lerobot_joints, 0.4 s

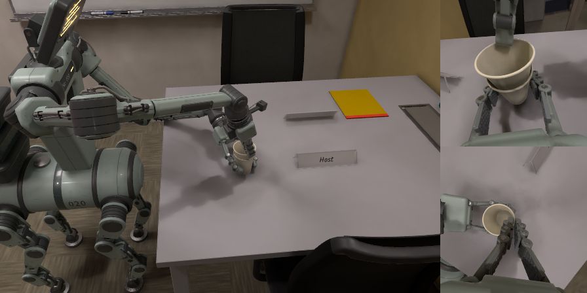R joints -57 139 49 85 -60 55 11, 669 -215 116, 26 23 -94, 35 -93 -13, 3. L joints 36 -5 -29 79 -129 56 -37, 667 -193 32, 39 -83 -40, -91 -42 0, 51. Torso joints 279. Camera 508 -999 802, 7 76 -64, 100 -9 0
{"right_j1.pos": -57.5, "right_j2.pos": 139.0, "right_j3.pos": 49.0, "right_j4.pos": 85.3, "right_j5.pos": -59.6, "right_j6.pos": 55.4, "right_j7.pos": 11.1, "right_grip.pos": 2, "left_j1.pos": 36.2, "left_j2.pos": -4.6, "left_j3.pos": -29.2, "left_j4.pos": 79.2, "left_j5.pos": -129.1, "left_j6.pos": 56.2, "left_j7.pos": -36.6, "left_grip.pos": 44, "t1.pos": 279.0}

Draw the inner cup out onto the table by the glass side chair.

{"right_j1.pos": -56.7, "right_j2.pos": 139.1, "right_j3.pos": 49.3, "right_j4.pos": 84.8, "right_j5.pos": -59.0, "right_j6.pos": 56.6, "right_j7.pos": 10.7, "right_grip.pos": 0, "left_j1.pos": 36.0, "left_j2.pos": -4.4, "left_j3.pos": -29.1, "left_j4.pos": 79.0, "left_j5.pos": -128.7, "left_j6.pos": 56.2, "left_j7.pos": -37.1, "left_grip.pos": 34, "t1.pos": 279.0}
